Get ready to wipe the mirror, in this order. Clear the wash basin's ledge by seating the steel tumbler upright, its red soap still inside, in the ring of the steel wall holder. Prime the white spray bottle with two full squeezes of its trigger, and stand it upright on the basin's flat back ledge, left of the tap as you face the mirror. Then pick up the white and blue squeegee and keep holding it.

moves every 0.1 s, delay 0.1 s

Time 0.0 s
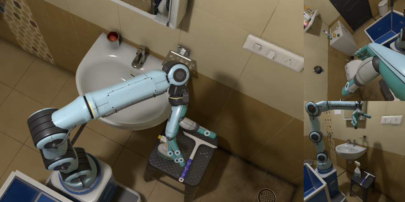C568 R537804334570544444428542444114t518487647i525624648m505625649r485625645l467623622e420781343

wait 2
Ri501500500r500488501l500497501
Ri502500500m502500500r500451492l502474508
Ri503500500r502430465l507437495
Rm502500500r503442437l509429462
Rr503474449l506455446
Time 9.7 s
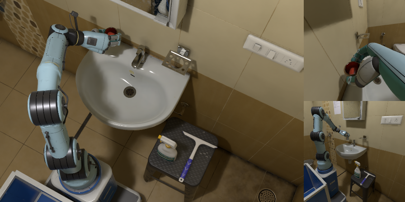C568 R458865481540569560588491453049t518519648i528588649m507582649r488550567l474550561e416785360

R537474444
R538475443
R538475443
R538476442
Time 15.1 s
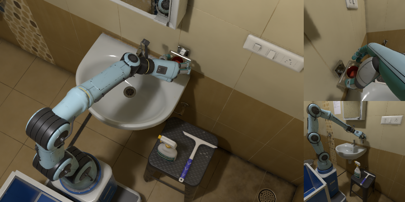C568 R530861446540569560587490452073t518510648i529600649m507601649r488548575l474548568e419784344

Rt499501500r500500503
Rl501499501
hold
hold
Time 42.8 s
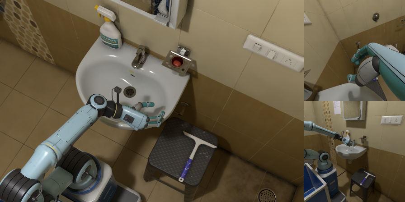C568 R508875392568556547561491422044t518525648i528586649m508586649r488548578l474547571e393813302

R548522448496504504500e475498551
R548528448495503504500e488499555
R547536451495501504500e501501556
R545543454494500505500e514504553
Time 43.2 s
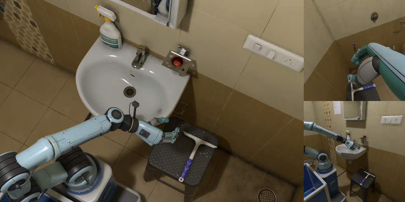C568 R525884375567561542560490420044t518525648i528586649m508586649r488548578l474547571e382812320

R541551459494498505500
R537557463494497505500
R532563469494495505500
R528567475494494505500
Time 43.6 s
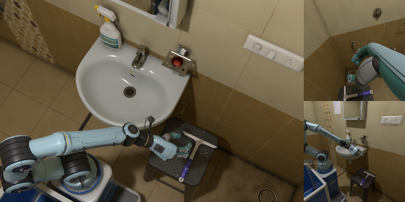C568 R538900364562567541563488423044t518525648i528586649m508586649r488548578l474547571e390816334

R524571482493492504500
R519574487493491504500e534540514
R514571491494491504500e536532511
R510565495495492504500e542517509
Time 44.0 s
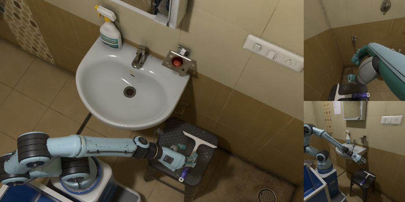C568 R544923359555573541571486431044t518525648i528586649m508586649r488548578l474547571e400828340

R508561498495492504500e549506507
R508564499495491504500e561500507
R507570501495490504500e571500506
R507573502495489504500e578505505
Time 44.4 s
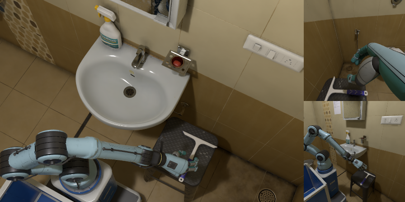C568 R547943359548578541577485438044t518525648i528586649m508586649r488548578l474547571e418829343

R507574503495488504500e580511503
R507572503495488504500e579517501
R507570502496489504500e576523500
R506560502496491503500e566522499
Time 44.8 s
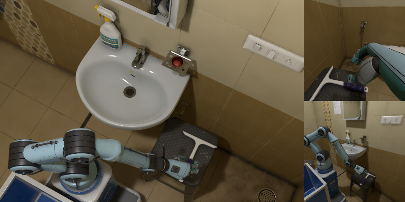C568 R549966360539582542585486450044t518525648i528586649m508586649r488548578l474547571e442833344

R504547501497493502500e555518499
R503530500e536512499
R501516500499498501500e520506499
hold
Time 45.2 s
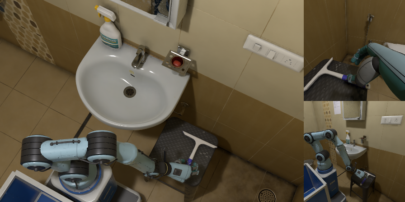C568 R550977360535584542588486455044t518525648i528586649m508586649r488548578l474547571e455837344

hold
hold
hold
R505508507496501502500e513501507
R509517516491501504500e526503515
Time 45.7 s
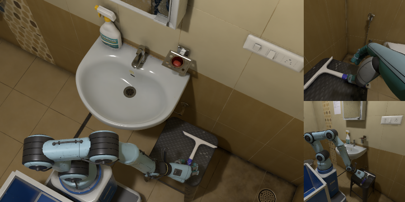C568 R550979360534584541588486455044t518525648i528586649m508586649r488548578l474547571e457838344

R515529526486502507500e537509527
R517536532484502509500e544514535
R514538530486502508500e545517535
R510536523489501506500e543517530
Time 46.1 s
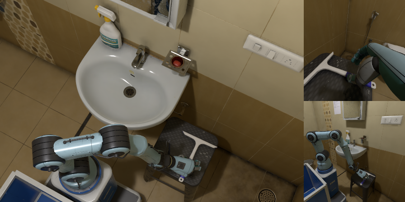C568 R554987367529591529589486456044t518525648i528586649m508586649r488548578l474547571e466840351

R506531515e534517521
R503525508
R501516504
hold
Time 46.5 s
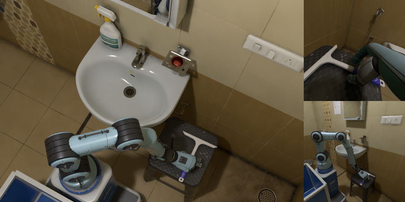C568 R556997372526594522589486456044t518525648i528586649m508586649r488548578l474547571e478845359

hold
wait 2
Rt500503500i500498500m500497500
Rt500504500i500497500m500496500
Rt500504500i500497500m500496500
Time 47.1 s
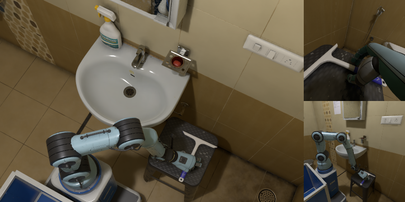C568 R556998372526594522589486456041t518526648i528585649m508585649r488548578l474547571e479847360

Rt500504500i500497500m500496500
Rt500503500i500497500m500496500
Rt500503500i500497500m500496500
Rt500503500i500497500m500496500
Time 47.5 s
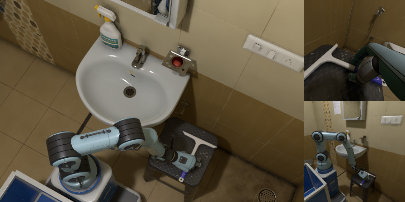C568 R556998372526594522589486456033t518531648i528582649m508580649r488548578l474547571e479847360

Rt500503500i500497500m500496500
Rt500504500i500497500m500496500
Rt500504500i500497500m500496500
Rt500504500i500497500m500496500
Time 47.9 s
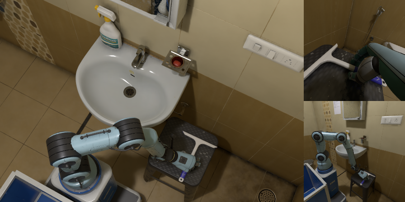C568 R556998372526594522589486456024t518535648i528578649m508575649r488548578l474547571e479847360

Rt500504500i500497500m500496500
Rt500499500i500497500m500501500
Ri500497501m500501500
Ri500497501
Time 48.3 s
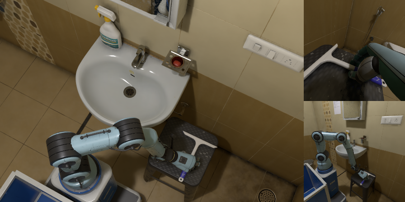C568 R556998372526594522589486456020t518536648i528574649m508573649r488548578l474547571e479847360

Ri500495500
hold
Rt500506499i500497499m500497499r500500499l501500499
Rt501513497i499496498m499495498r500500496l500500497
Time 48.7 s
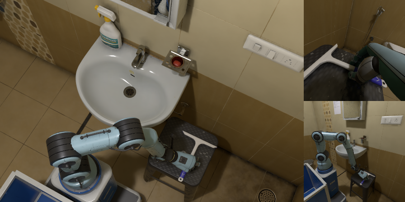C568 R556998372526594522589486456020t518535648i528571650m508573649r488548578l474547571e479847360

Rt501517495i499493497m499493497l501500497
Rt501514496r500500496l501500497
Ri499491498r500500497l501501497
R500494500r500500497
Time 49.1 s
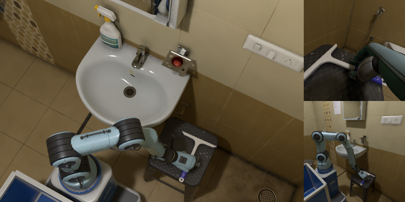C568 R556998372526594522589486456016t518538647i529571649m507572648r489548574l475547567e479847360

R500485500r500500497l500500497
R499474497502500499500t502514496i498492497r500501497l500500497
R497465493505500498500
R493458486509499496500r499501497l500501497
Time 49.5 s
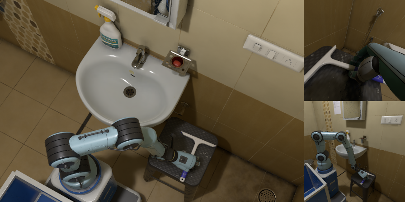C568 R556995372526594522589486456016t517538648i529571650m507571648r489548571l475548564e477844359

R490454480514498493500
R487453474517497491500e466474466
R485454472519497490500r500502499l500501499e471476466
R485459474519497490500
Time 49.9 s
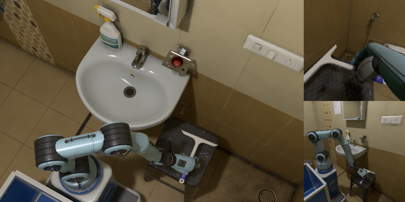C568 R554981367531589534589486456016t517538648i528571649m507571648r488549568l474549561e467836351

R487466479516497492500
R490476485512497494500
R494486492
hold
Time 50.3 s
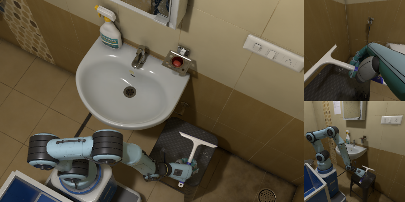C568 R550968360538577551589486456016t517538648i528571649m507571648r488551567l474550560e460830341

hold
hold
hold
hold
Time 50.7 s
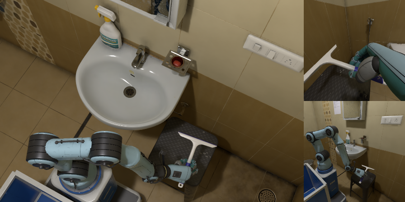C568 R550967359538576553589486456016t517538648i528571649m507571648r488551567l474550560e460829341

hold
hold
hold
hold
